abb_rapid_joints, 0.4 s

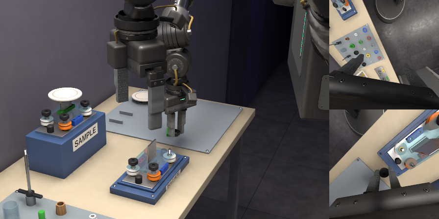R joints 91 25 -122 116 -60 -13 -140, 421 -194 86, 0 0 -100, 67 74 0, 24. L joints 147 48 -132 123 -74 31 -166, 419 360 399, 0 0 -100, -61 79 0, 110. Torso joints 898. Camera 267 1093 728, 13 -90 -41, -99 -15 1
T_ROB_R: MoveAbsJ [91.3,25.0,-122.4,116.4,-60.4,-12.6,-139.9], vmax, fine, tool0;
T_ROB_R: g_MoveTo 24.3;
T_ROB_L: MoveAbsJ [146.6,47.6,-132.4,123.1,-73.7,31.3,-166.1], vmax, fine, tool0;
T_ROB_L: g_MoveTo 110.0;
Set_torso [898.0];

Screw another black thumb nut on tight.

T_ROB_R: MoveAbsJ [92.3,14.6,-120.8,112.0,-60.9,-8.9,-153.3], vmax, fine, tool0;
T_ROB_R: g_MoveTo 15.4;
T_ROB_L: MoveAbsJ [146.8,47.4,-132.3,123.0,-73.8,31.6,-166.1], vmax, fine, tool0;
Set_torso [896.3];
